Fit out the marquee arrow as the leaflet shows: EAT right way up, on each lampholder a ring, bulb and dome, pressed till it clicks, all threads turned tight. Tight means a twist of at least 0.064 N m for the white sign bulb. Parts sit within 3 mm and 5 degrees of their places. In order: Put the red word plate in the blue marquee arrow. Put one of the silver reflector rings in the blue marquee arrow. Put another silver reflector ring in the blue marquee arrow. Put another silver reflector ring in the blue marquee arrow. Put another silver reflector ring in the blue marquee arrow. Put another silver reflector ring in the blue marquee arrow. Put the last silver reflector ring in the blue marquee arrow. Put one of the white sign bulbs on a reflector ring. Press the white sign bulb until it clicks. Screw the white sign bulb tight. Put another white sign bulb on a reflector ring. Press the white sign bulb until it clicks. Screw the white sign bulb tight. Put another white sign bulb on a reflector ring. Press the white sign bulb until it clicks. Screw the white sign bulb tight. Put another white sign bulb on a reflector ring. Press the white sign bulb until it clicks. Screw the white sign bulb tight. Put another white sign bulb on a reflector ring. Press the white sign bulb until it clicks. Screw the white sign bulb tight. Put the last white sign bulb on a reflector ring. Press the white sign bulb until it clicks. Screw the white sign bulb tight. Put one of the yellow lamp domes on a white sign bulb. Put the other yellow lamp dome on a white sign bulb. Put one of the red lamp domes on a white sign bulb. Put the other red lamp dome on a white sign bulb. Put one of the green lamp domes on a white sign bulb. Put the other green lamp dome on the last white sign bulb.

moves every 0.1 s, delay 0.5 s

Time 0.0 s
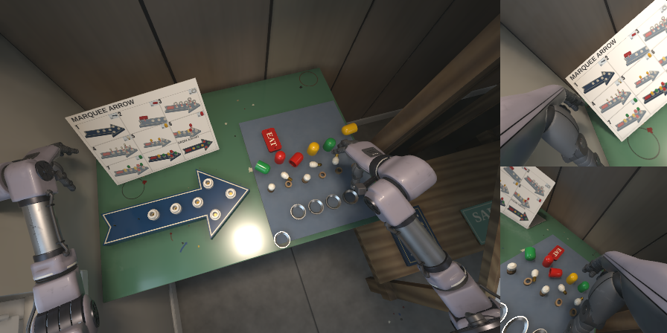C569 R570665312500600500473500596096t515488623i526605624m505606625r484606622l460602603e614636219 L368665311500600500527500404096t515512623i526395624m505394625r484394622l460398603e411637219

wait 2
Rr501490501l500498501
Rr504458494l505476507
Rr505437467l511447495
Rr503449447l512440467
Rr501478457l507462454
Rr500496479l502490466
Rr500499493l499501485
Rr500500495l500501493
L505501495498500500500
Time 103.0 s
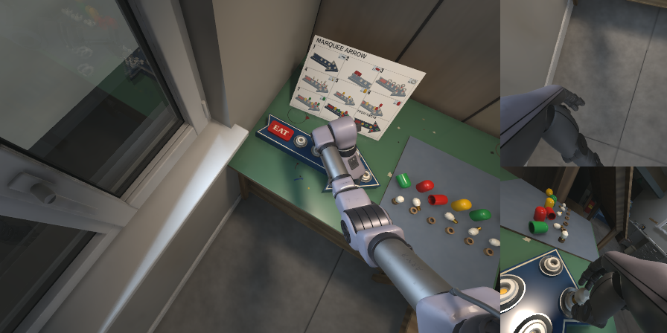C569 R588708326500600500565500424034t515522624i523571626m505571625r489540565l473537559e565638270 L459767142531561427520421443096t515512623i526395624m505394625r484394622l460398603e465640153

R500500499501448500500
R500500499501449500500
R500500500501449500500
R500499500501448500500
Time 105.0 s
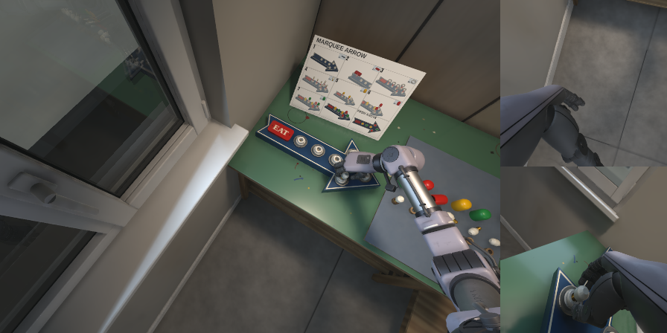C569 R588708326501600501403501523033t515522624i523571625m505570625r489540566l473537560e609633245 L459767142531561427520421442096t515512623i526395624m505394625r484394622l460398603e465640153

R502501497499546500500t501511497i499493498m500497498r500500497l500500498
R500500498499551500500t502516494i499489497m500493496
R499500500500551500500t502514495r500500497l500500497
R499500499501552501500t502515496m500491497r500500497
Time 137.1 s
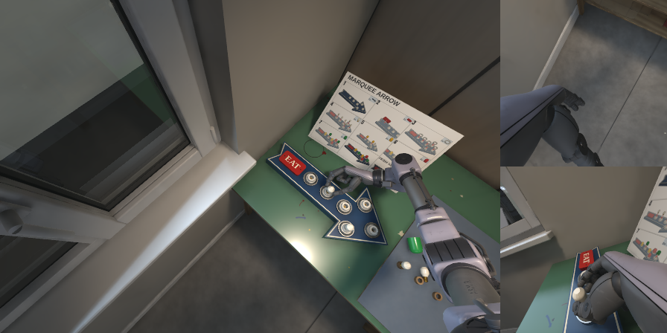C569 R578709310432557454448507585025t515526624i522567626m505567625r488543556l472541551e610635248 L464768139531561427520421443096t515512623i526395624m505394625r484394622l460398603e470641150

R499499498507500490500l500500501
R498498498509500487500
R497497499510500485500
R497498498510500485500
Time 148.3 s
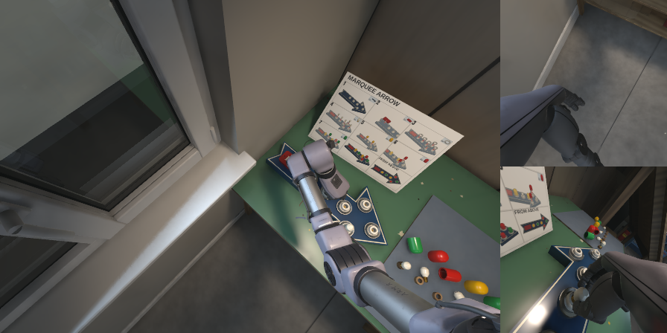C569 R576710309501600500578500437021t515528624i522565625m505564624r488542556l472539551e560649245 L464768139531561427520421443096t515512623i526395624m505394625r484394622l460398603e470641150

R500500501500483501500r500500505l500499504
R499500500500463501500m500501500r500500503l500500503
R498501498500452500500
R498501499500449499500r500500501l500500501
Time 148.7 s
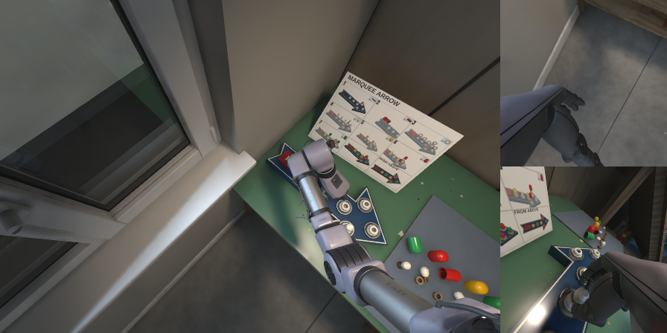C569 R576710309501600500578500438032t515523624i523571625m505569625r488541559l473539554e560649245 L464768139531561427520421443096t515512623i526395624m505394625r484394622l460398603e470641150

R500500500501449499500
R500499500501449500500
R500500499501448500500
R500500499501449500500
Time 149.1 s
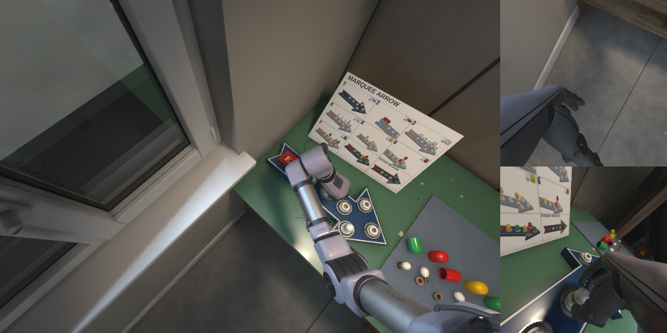C569 R576710310499600500595500468034t515522624i523572625m505571625r489540565l473538559e559651240 L464768139531561427520421443096t515512623i526395624m505394625r484394622l460398603e470641150

R500499499501449500500
R500499499501448501500
R500499499501448501500
R500499500501448501500
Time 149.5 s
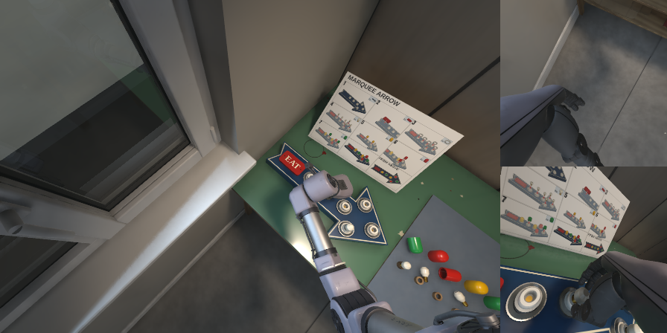C569 R576710310500600499591500542034t515522624i523572625m505571625r489540566l473538559e562652221 L464768139531561427520421443096t515512623i526395624m505394625r484394622l460398603e470641150

R500499500500448501500
R501499500500449501500
R501499500501448501500
R501499500500448501500
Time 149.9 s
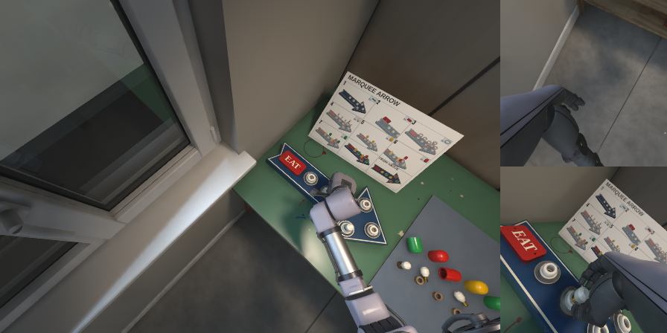C569 R576710309500600499538500593034t515522624i523572625m505571625r489540566l473537559e575651207 L464768139531561427520421443096t515512623i526395624m505394625r484394622l460398603e470641150

R500499500500449501500
R500499501500449501500
R500498501499449501500
R500498501499449501500m500499500
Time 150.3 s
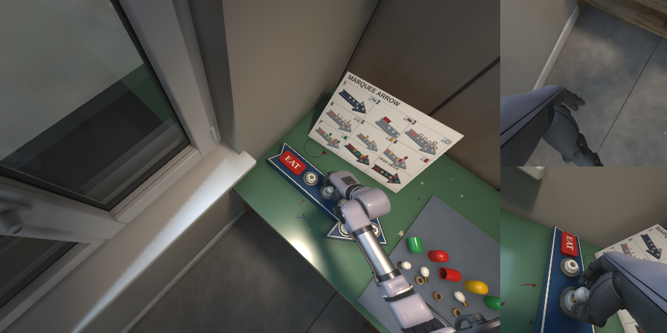C569 R576710309501600500463501593034t515522624i523572625m505571625r489540566l473537559e596646208 L464768139531561427520421443096t515512623i526395624m505394625r484394622l460398603e470641150

R500499501499448501500t500504500i500496500m500496500
R500499501499449501500t500507500i499493500m500492500
R500499501499448501500t500510500i499490500
R499499500498451500500t500504500i500496500m500495500
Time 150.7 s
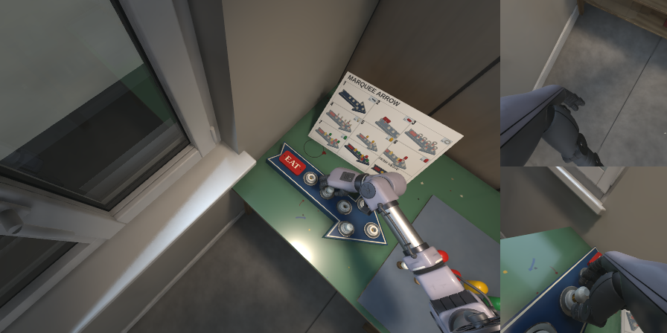C569 R576710309501600501410501543034t515522624i523572625m505571625r489540566l473537559e611639222 L464768139531561427520421443096t515512623i526395624m505394625r484394622l460398603e470641150

R499499500498482500500t500503500i500501500m500501500
R499500500499523500500t500504499i500498499m500498499
R501501498499545499500t500512496i500494498m500495498r500500497l500500498
R500500498499551500500t502516495i499490498m500492497
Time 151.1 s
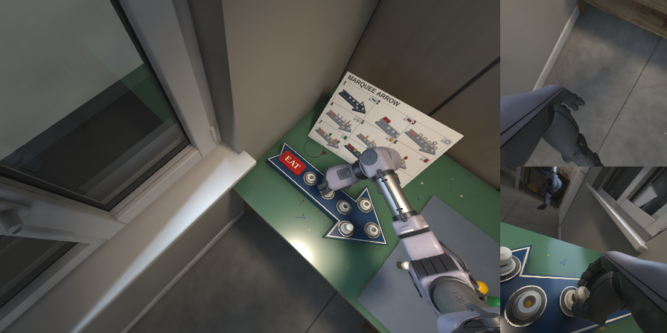C569 R576710309500600501405500469024t515527624i522567625m505566625r489540566l473537559e604641240 L464768139531561427520421443096t515512623i526395624m505394625r484394622l460398603e470641150

R499500499500552501500r500500497l500500497
R499500499501551501500t503516495m500493497r500500497
R499500499501551500500i499491497l500500498
R499500499501551500500m500493498r500500497l500500498
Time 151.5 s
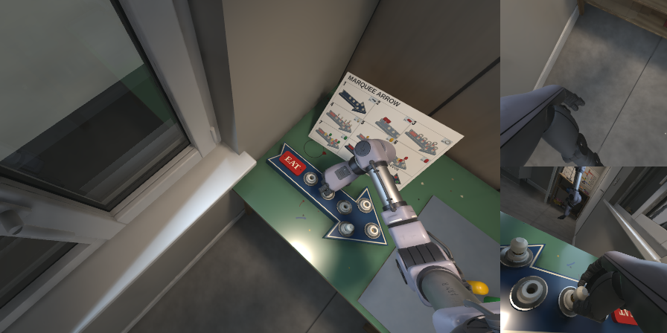C569 R576710309500600500407500464020t515530624i522565625m505564625r489540566l473537559e599642246 L464768139531561427520421443096t515512623i526395624m505394625r484394622l460398603e470641150

R498500499501551500500r500501497l500500498
R498500500501550500500
R498500500501551500500r500501497l500501498
R498500500501551500500
